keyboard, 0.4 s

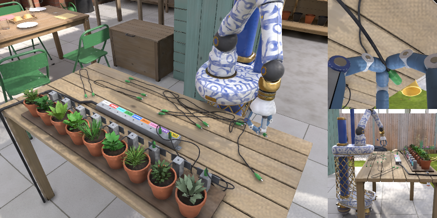R 357 636 726, -5 99 -14, 83 -3 -56, 2, tips 0 -3 132, 12 7 132, -10 6 131. Base. Camera 736, -1 58 81, 100 1 0

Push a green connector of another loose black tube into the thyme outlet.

> a47 r28 s23 k10 e35 l4 x2 thumb 0 2 -1 index -3 -2 -2 middle 3 -1 -2
